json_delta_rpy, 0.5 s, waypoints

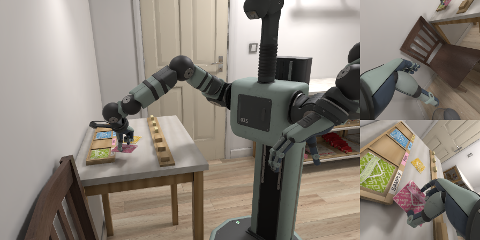R 499 -346 54, 2 -2 -100, -82 -58 0, 38, tips 12 5 97, 12 74 97, 5 37 56, -9 35 50. L 436 305 202, -1 0 -100, -77 64 0, 81, tips 13 10 103, 18 -89 104, 3 -89 105, -11 -90 102. Base. Camera 960 522 476, -63 -71 -31, -74 67 -3

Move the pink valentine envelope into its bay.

{"right": {"position": {"x": 5.1, "y": -59.3, "z": -0.1}, "rotation": {"roll": -0.2, "pitch": -0.4, "yaw": 36.9}, "grip": 0.28, "thumb": {"thumb_x": 0.7, "thumb_y": 4.5, "thumb_z": -0.2}, "index": {"index_x": 0.9, "index_y": -4.5, "index_z": 0.0}, "middle": {"middle_x": 0.0, "middle_y": 0.0, "middle_z": -0.1}, "ring": {"ring_x": 0.0, "ring_y": 0.1, "ring_z": -0.1}}, "left": {"position": {"x": 0.1, "y": -0.3, "z": 0.0}}}
